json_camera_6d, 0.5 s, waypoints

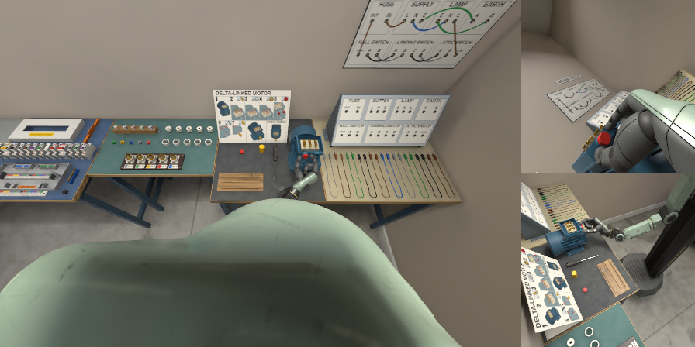R 219 -75 889, 1 -93 37, 96 -9 -25, 22, tips 20 28 149, 20 84 150, 8 54 87, -13 49 79. Base. Camera 914, 0 -48 -88
{"arm": {"position": [0.219, -0.075, 0.889], "rotation": [-0.263, -0.364, -0.893, 0.965, -0.088, -0.248], "gripper": 0.022, "thumb": [0.020, 0.028, 0.149], "index": [0.020, 0.084, 0.150], "middle": [0.008, 0.054, 0.087], "ring": [-0.013, 0.049, 0.079]}, "base": [0.000, 0.000, 0.000]}

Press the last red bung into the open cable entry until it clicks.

{"arm": {"position": [0.211, -0.052, 0.870], "rotation": [-0.160, -0.310, -0.937, 0.986, -0.016, -0.163], "gripper": 0.021, "thumb": [0.020, 0.028, 0.149], "index": [0.019, 0.084, 0.150], "middle": [0.008, 0.053, 0.089], "ring": [-0.013, 0.049, 0.079]}, "base": [0.000, 0.000, 0.000]}
